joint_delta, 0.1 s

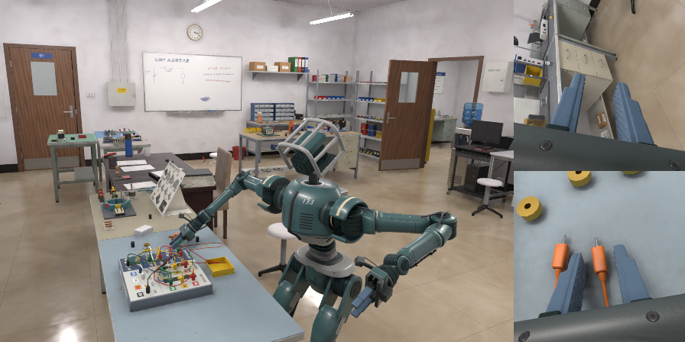R joints 93 108 -127 103 -159 16 70, 373 -609 15, 73 -26 -64, -33 -94 0, 30. L joints 77 122 -87 126 -111 11 124, 398 503 233, 94 0 -35, -34 -20 -92, 30. Torso joints 353. Base. Camera 1234 1037 846, -63 -74 -23, -76 65 2

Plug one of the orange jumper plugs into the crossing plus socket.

R500497496497500499502500 L503499500501498503502500 B500500500
